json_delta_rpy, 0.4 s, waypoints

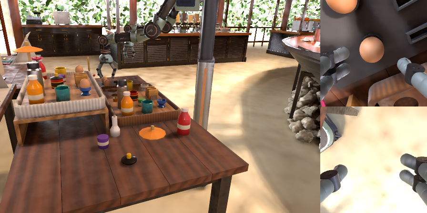R 531 -281 890, 0 0 -100, 86 -50 0, 68, tips 0 -43 145, 12 42 147, -12 42 147. L 538 236 851, 0 0 -100, -100 -1 0, 61, tips 0 40 146, 12 -39 147, -12 -38 147. Base. Camera -48 1722 1259, 14 -92 -37, -99 -16 3

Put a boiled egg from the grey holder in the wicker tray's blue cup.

{"right": {"position": {"x": 0.2, "y": 0.1, "z": 0.0}, "thumb": {"thumb_x": 0.0, "thumb_y": -0.3, "thumb_z": 0.0}, "index": {"index_x": 0.0, "index_y": -0.1, "index_z": 0.1}, "middle": {"middle_x": 0.0, "middle_y": -0.4, "middle_z": 0.0}}, "left": {"position": {"x": 0.9, "y": 0.6, "z": -3.8}, "grip": 0.48, "thumb": {"thumb_x": 0.0, "thumb_y": -1.4, "thumb_z": 0.0}, "index": {"index_x": 0.0, "index_y": 1.3, "index_z": 0.0}, "middle": {"middle_x": 0.0, "middle_y": 0.8, "middle_z": 0.0}}, "base": {"forward": 0.0, "left": 0.1, "turn_left": 0.0}}
